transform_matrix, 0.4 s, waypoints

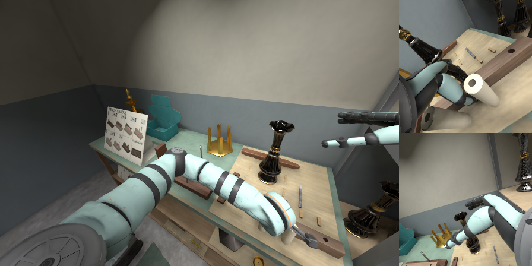R 471 -42 1202, 32 87 -37, 95 -30 12, 81, tips 13 -10 103, 18 89 104, 3 90 105. L 469 -23 844, 0 -17 -98, -100 0 0, 40, tips 13 -13 104, 18 -66 105, 3 -65 105. Base. Head 33 24. Camera 161 50 1353, 68 50 -54, 54 -84 -9
right matrix: 0.007 0.948 0.319 0.471 0.386 -0.297 0.873 -0.042 0.923 0.116 -0.368 1.202; gripper: 0.081; thumb: 0.013 -0.010 0.103; index: 0.018 0.089 0.104; middle: 0.003 0.090 0.105
left matrix: 0.001 -1.000 -0.002 0.469 -0.985 -0.001 -0.173 -0.023 0.173 0.002 -0.985 0.844; gripper: 0.040; thumb: 0.013 -0.013 0.104; index: 0.018 -0.066 0.105; middle: 0.003 -0.065 0.105
base: 0.000 0.000 0.000
head: 0.575 0.426

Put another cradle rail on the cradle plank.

right matrix: 0.007 0.948 0.319 0.471 0.387 -0.297 0.873 -0.043 0.922 0.117 -0.369 1.203
left matrix: 0.001 -1.000 0.000 0.469 -0.985 -0.001 -0.173 -0.023 0.173 0.001 -0.985 0.840; gripper: 0.031; thumb: 0.013 -0.018 0.104; index: 0.018 -0.061 0.105; middle: 0.003 -0.060 0.105
